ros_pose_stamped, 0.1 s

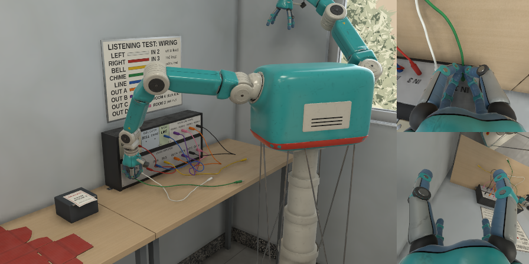R 479 -91 1448, 14 10 -98, -17 98 7, 126, tips 0 -73 123, 72 0 123, 0 72 123, -72 0 123. L 234 682 828, 26 -3 -96, -95 16 -27, 4, tips 0 7 121, 7 0 122, 0 -11 124, -12 0 124. Base. Camera -1316 776 1485, 93 -23 -29, -24 -97 -1
right_pose: {position: {x: 0.4789, y: -0.0911, z: 1.4478}, orientation: {x: -0.080, y: 0.993, z: 0.044, w: 0.076}}
right_gripper: {position: 0.1261}
right_thumb: {thumb_x: 0.0000, thumb_y: -0.0726, thumb_z: 0.1232}
right_index: {index_x: 0.0724, index_y: 0.0000, index_z: 0.1233}
right_middle: {middle_x: 0.0000, middle_y: 0.0724, middle_z: 0.1233}
right_ring: {ring_x: -0.0724, ring_y: 0.0000, ring_z: 0.1233}
left_pose: {position: {x: 0.2344, y: 0.6816, z: 0.8280}, orientation: {x: -0.642, y: 0.755, z: -0.098, w: 0.092}}
left_gripper: {position: 0.0044}
left_thumb: {thumb_x: 0.0000, thumb_y: 0.0066, thumb_z: 0.1212}
left_index: {index_x: 0.0072, index_y: 0.0000, index_z: 0.1220}
left_middle: {middle_x: 0.0000, middle_y: -0.0112, middle_z: 0.1244}
left_ring: {ring_x: -0.0121, ring_y: 0.0000, ring_z: 0.1242}
base: {forward: 0.0000, left: 0.0000, turn_left: 0.000}

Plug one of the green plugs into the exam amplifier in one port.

right_pose: {position: {x: 0.4799, y: -0.0901, z: 1.4475}, orientation: {x: -0.080, y: 0.993, z: 0.043, w: 0.076}}
left_pose: {position: {x: 0.2467, y: 0.6889, z: 0.8280}, orientation: {x: -0.642, y: 0.755, z: -0.098, w: 0.095}}
left_gripper: {position: 0.0000}
left_thumb: {thumb_x: 0.0000, thumb_y: -0.0164, thumb_z: 0.1022}
left_index: {index_x: -0.0267, index_y: 0.0000, index_z: 0.0890}
left_middle: {middle_x: 0.0000, middle_y: 0.0288, middle_z: 0.0864}
left_ring: {ring_x: 0.0278, ring_y: 0.0000, ring_z: 0.0873}
base: {forward: -0.0002, left: 0.0001, turn_left: 0.000}
